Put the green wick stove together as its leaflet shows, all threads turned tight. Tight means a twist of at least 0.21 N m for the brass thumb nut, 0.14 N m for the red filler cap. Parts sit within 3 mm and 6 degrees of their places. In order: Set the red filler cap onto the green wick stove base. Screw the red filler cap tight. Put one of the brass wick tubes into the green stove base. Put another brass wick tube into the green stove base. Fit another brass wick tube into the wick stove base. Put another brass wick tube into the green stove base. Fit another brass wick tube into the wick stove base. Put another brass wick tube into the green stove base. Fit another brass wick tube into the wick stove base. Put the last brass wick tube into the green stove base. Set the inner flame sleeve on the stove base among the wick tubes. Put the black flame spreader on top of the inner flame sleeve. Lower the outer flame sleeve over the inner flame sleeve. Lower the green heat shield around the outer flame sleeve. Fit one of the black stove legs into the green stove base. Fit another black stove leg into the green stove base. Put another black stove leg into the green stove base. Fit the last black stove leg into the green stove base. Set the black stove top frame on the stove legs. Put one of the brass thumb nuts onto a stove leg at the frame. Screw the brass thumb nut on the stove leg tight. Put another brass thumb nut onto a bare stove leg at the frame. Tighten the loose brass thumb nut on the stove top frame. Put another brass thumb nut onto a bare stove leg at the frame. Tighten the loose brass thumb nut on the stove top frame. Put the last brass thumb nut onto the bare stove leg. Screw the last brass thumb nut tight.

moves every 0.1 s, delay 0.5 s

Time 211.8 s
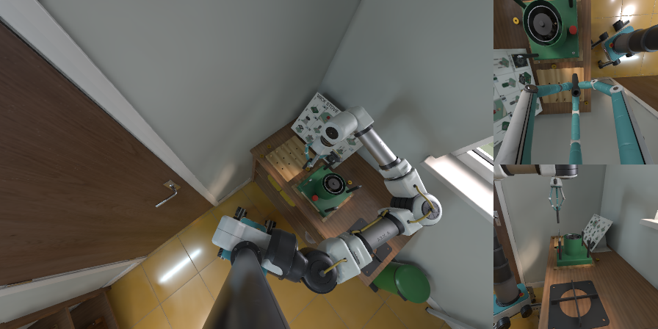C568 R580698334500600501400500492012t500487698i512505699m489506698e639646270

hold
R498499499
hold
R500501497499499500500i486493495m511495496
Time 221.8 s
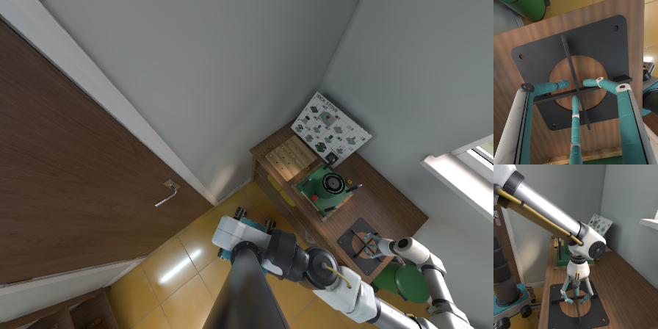C568 R673777240500600500401500511030t500480700i520512699m482511700e633650179

Rt500506500i496498500m501500500
Rt500506500i495498500
Rt500501500i495498500
Rt500502499i498500499m502499499
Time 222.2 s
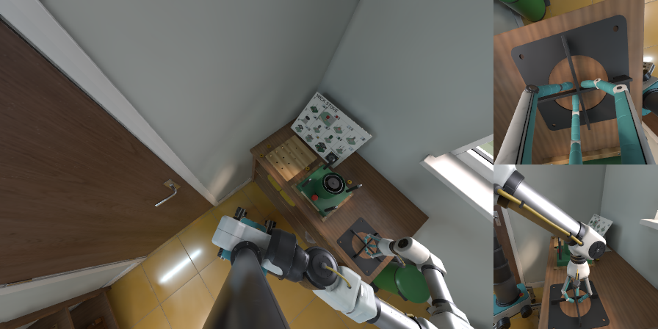C568 R673777240500600500401500511016t500488700i516509699m488507700e633650179

Rt500512495i486492494m517491493
Rt500523489i472484486m530483485
R498497500t500526487i468482483m533481482
R498488500t500520491i474485488m527484487
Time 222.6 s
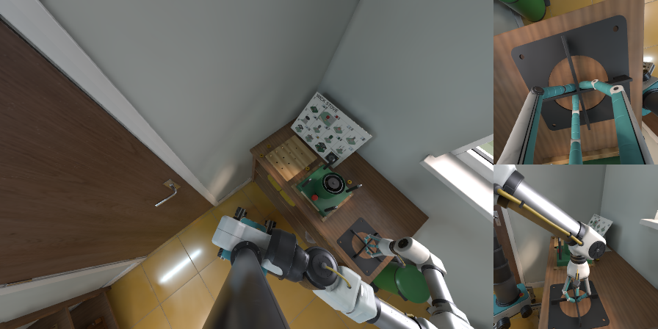C568 R673777240500600500401500511009t500495700i512507700m488507700e633650179

R498475500
R498457501t500522490i471483485m531482484e489498483
R497441502t500525488i467481482m534480481
R495431505500500501500t500527487i464479480m537477479
R493427508
R490427513
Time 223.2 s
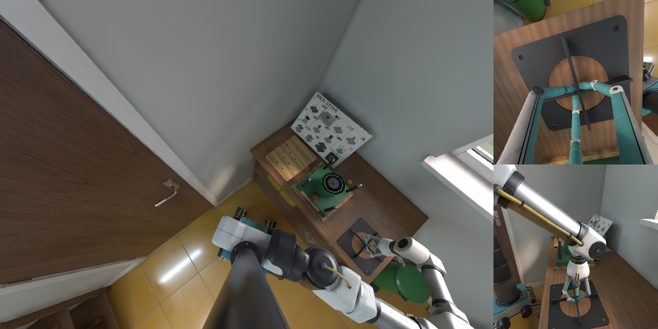C568 R673777240500600500401500511004t500497698i510506699m490506699e633650179

R487428518500500501500i464480480e495498494
R483431525500500502500
R479436532
R475443540
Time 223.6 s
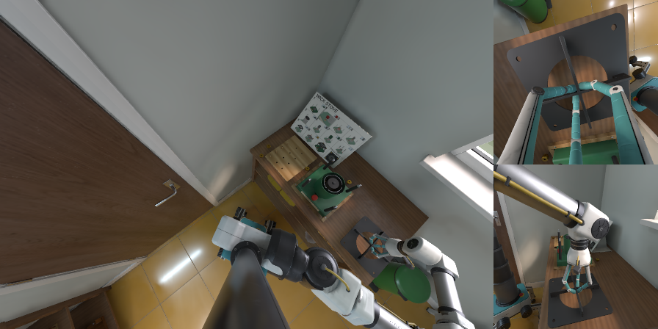C568 R673759241500600500401500511004t500498698i510506699m490506699e628648172

R471451546
R468460552500500501500
R465468556
R463477559500501502500
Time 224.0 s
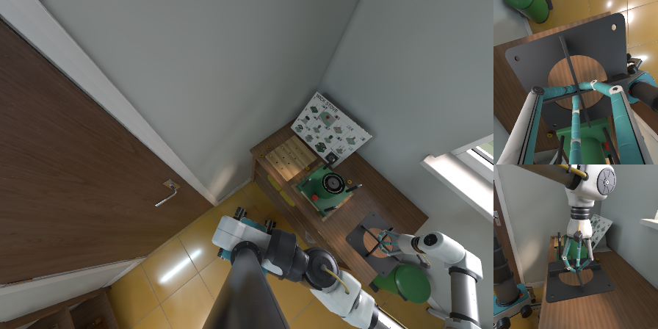C568 R670739246499600501401499511004t500498698i510506699m490506699e626647170

R461485561
R461491562
R460495562500500501500
R460497562
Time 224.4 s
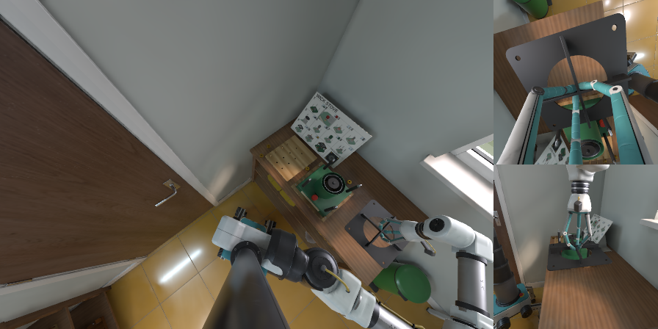C568 R661723259498600501401498511004t500498698i510506699m490506699e631647176

R460498562501500502500
R460498562e515506560
R461498562e512504561
R462499560501500501500
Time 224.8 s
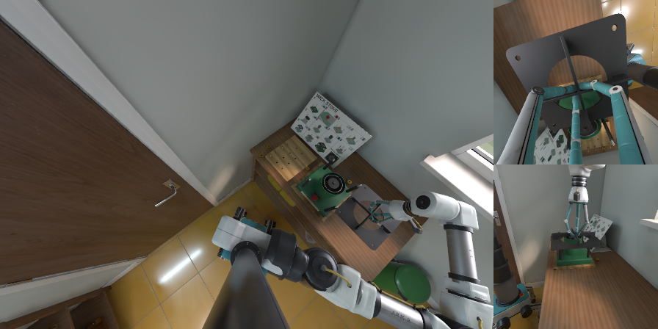C568 R650718278496600500401496512004t500498698i510506699m490506699e639649190

R464501555
R472504542
R481507527
R490506513
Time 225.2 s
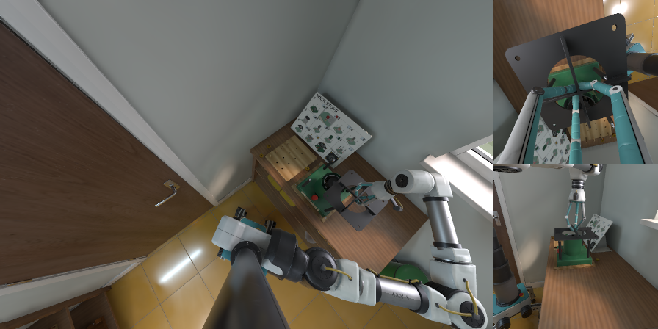C568 R636718300495600500401495512004t500498698i510506699m490506699e646653215

hold
hold
hold
hold
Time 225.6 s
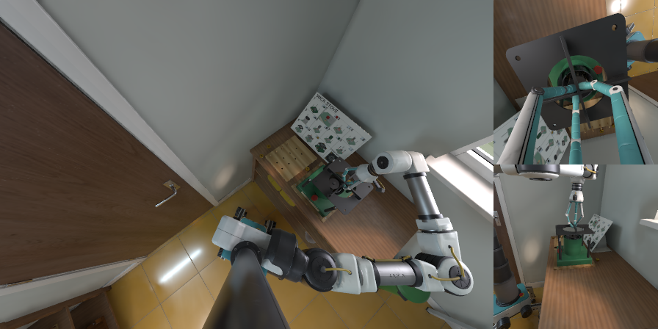C568 R625720317494600500401494512004t500498698i510506699m490506699e647655230

hold
hold
R498497498
hold
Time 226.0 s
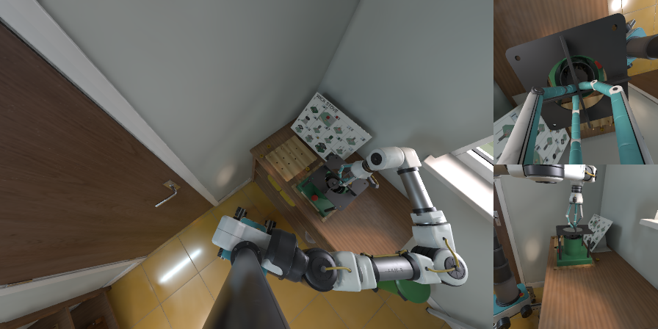C568 R624722319494600501401494512004t500498698i510506699m490506699e647655232

hold
Rt500526488i463480479m537477478
hold
hold
R498504499500501501500
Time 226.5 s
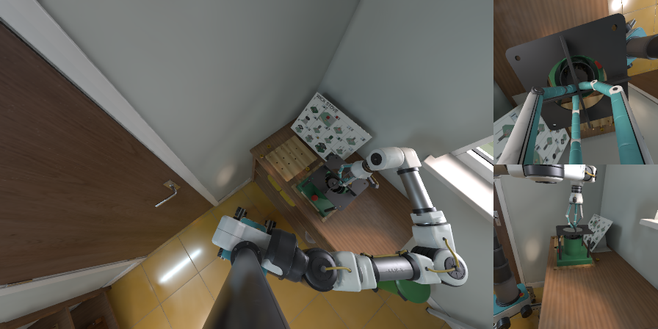C568 R624722319494600501401494512004t500498698i510506699m490506699e647655232

R498511499501502501500
R498515499
R498514499501502501500
R498513499
R498513499
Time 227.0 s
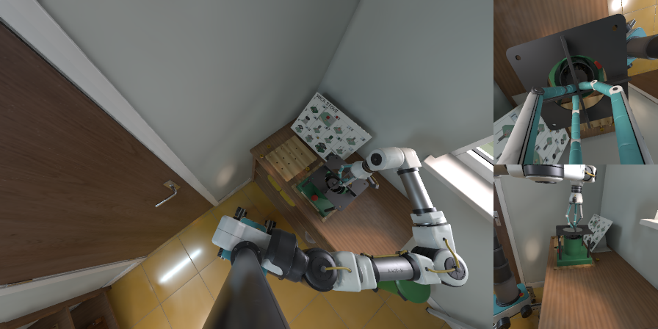C568 R624722319494600501401494512004t500498698i510506699m490506699e647655231

R499514499
R499513499
R498509499
hold
